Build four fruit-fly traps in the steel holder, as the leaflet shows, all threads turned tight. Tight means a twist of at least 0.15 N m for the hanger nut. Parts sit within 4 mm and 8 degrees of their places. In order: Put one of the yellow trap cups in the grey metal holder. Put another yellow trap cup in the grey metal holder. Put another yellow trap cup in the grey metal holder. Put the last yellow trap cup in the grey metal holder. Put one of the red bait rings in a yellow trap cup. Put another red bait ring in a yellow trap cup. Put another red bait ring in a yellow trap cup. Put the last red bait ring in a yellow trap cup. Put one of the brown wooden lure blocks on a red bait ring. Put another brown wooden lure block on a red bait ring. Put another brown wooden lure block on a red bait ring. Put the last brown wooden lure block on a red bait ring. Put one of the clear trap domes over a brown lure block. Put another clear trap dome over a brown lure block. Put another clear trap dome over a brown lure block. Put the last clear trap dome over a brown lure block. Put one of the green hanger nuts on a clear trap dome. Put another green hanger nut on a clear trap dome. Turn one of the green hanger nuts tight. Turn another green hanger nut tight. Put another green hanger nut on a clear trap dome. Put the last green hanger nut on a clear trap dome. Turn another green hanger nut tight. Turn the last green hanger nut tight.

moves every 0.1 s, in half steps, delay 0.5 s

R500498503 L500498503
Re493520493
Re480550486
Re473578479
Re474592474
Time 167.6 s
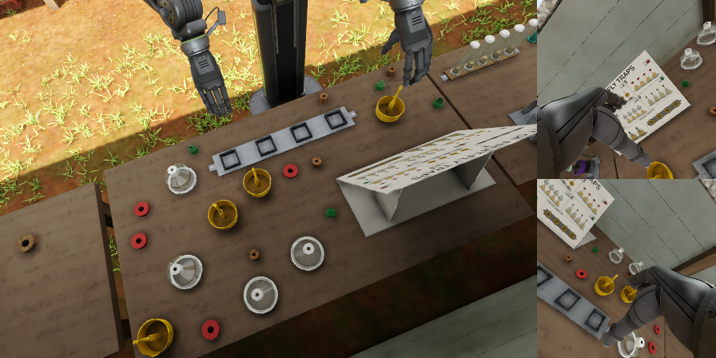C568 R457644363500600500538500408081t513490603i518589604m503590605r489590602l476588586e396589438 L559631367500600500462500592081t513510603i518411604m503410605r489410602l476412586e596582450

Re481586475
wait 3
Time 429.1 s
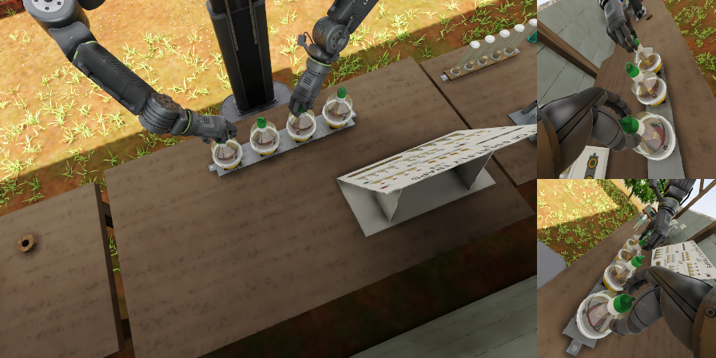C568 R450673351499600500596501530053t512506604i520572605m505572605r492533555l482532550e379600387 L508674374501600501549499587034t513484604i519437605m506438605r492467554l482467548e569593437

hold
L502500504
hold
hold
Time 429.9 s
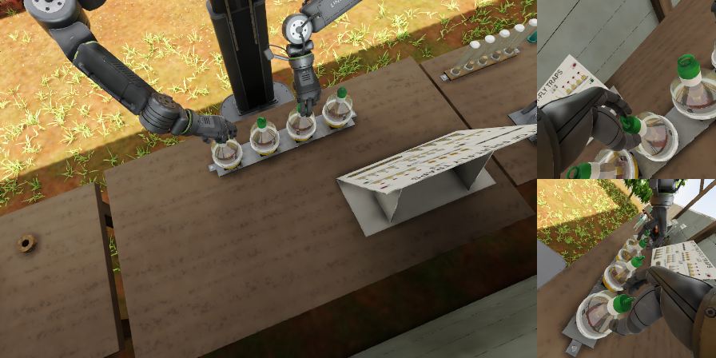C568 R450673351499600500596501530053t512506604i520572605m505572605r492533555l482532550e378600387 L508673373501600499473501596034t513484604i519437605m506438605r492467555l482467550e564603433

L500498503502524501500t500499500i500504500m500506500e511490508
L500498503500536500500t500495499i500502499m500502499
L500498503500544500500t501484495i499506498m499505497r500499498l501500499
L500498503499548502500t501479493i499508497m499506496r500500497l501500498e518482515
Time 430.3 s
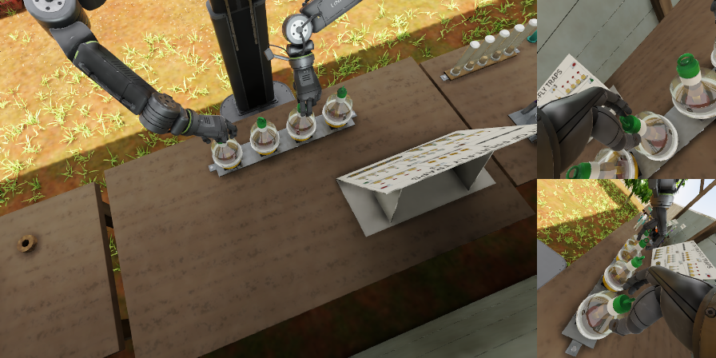C568 R450673350500600500596501530053t512506604i520572605m505572605r492533555l482532550e378600387 L508673373500600500475500597025t513479604i520442605m506442605r492467555l482467550e564603434

L500498503499548502500t501481494
L500498503499548502500i499510497m500508497r500500498l500500498
L500498503500546500500i499511497r500500498l500500498
L502498504500546500500r500500498
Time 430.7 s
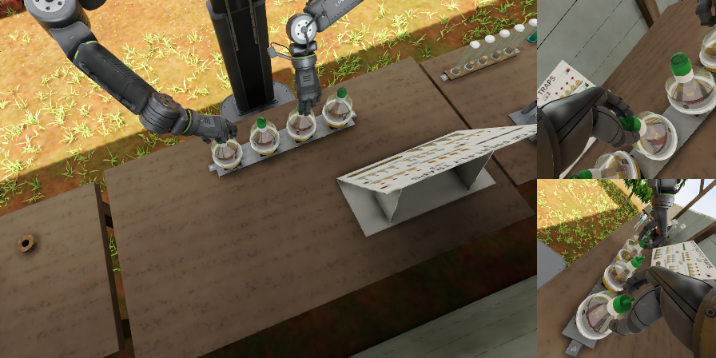C568 R450673351499600500596501530053t512506604i520572605m505572605r492533555l482532550e378600387 L508673373500600501489499599022t513479605i520444605m505445605r492467555l482467550e566602435

L502498501500550500500e501466498
L500498503500554500500r499500498l500499498
L500498503500556500500
L500498503499556502500e488466489
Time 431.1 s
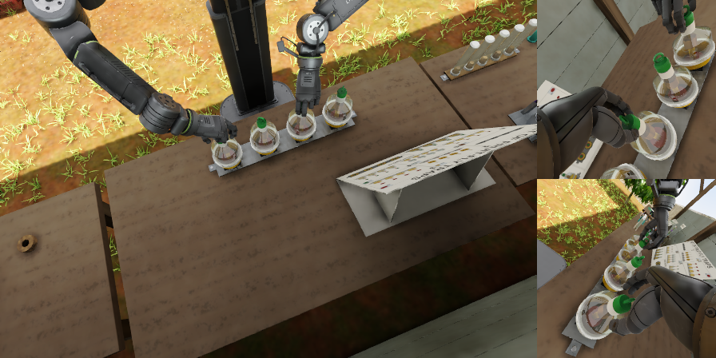C568 R450673351499600500596501530053t512506604i520572605m505572605r492533555l482532550e379600387 L508673373500600501518500598020t513476604i520444605m505445604r492466552l482467547e569598437

Re505504496 L502498501499554502500t500482494m500507498r500499498l500499498e495488494
L502498501499556502500e503520502
L500498503500556500500
L499498504499556502500
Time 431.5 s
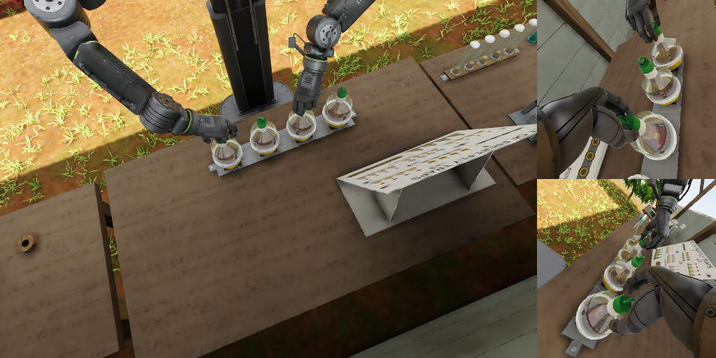C568 R450673351499600500596501530053t512506604i520572605m505572605r492533555l482532550e378600387 L508673373500600501549499587019t513477604i520444605m505445604r492467549l482466545e568592437

L497498505499546502500r500499500
L499498504499534502500
L499498504499526502500
L499498504499522502500t499480493i498512497m500508497r500499499
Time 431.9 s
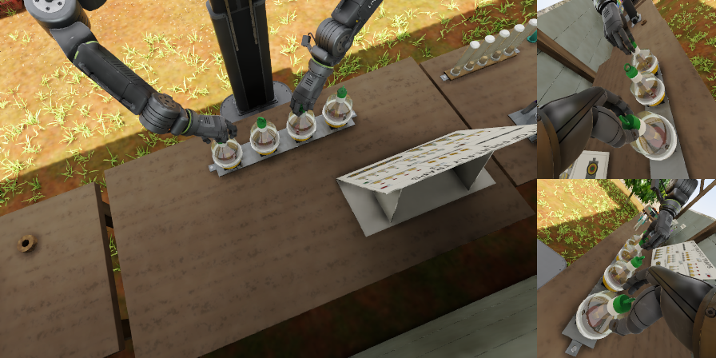C568 R450673350499600500596501530053t512506604i520572605m505572605r492533555l482532550e379600387 L508673373500600501571499570019t513477604i520444605m505445605r492466548l482465543e568593437

L499498504500520500500t499477492i498513496m500509497
L500498503500520500500t499475490i498515495m500510496
L499498504500520500500
L500498503500520500500
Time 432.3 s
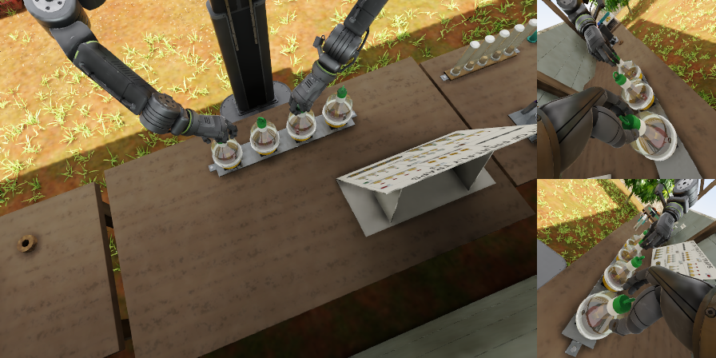C568 R450673351499600500596501530053t512506604i520572605m505572605r492533555l482532550e379600387 L508673373500600501586500550019t514477604i520444605m505445605r492465547l482465543e569600438

L499498504500520500500
L499498504500518500500
L500498503500518500500
L500498503500522500500
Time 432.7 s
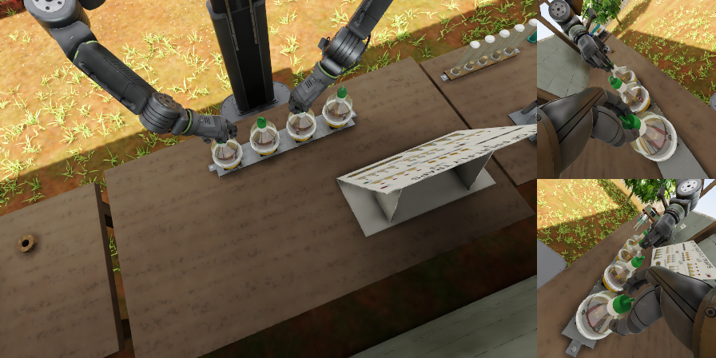C568 R450673351499600500596501530053t512506604i520572605m505572605r492533555l482532550e379600387 L508673373500600501592500540019t514476604i519444605m505445605r492464547l482465543e569603438

L500498503500532500500t497476490
L499498504500544500500e473516476
L499498504500552500500
L500498503500554500500
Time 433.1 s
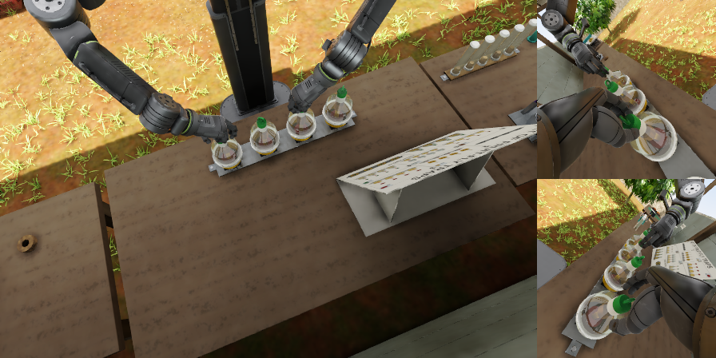C568 R450673351499600500596501530053t512506604i520572605m505572605r492533555l482532550e379600387 L508673373500600500595500530019t515476604i519444605m505445605r492464547l482465543e568605437

L499498502500544500500t494476490
L499498504500530500500
L502498504500486500500
Lt491476490i499516495m501508497
